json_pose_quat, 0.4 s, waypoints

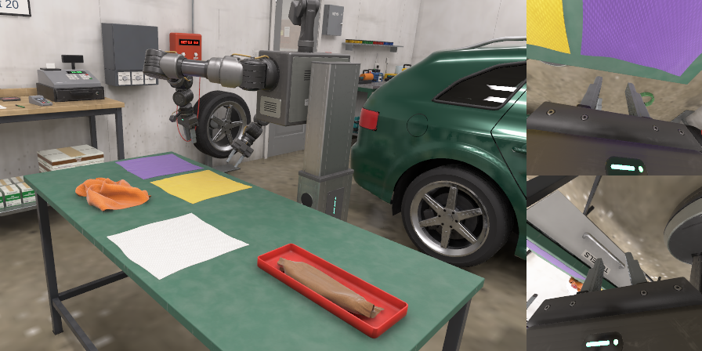R 497 7 780, -1 67 -75, -51 -65 -57, 39. L 528 235 926, 3 -21 -98, 100 0 3, 42. Base. Camera -1121 1257 1389, 70 -64 -31, -66 -75 5
{"right": {"position": [0.497, 0.007, 0.780], "rotation": [0.342, -0.902, 0.245, 0.100], "gripper": 0.039}, "left": {"position": [0.528, 0.235, 0.926], "rotation": [0.086, 0.705, 0.701, -0.062], "gripper": 0.042}, "base": [0.000, 0.000, 0.000]}

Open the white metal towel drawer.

{"right": {"position": [0.481, 0.043, 0.736], "rotation": [0.489, -0.869, 0.057, 0.040], "gripper": 0.036}}
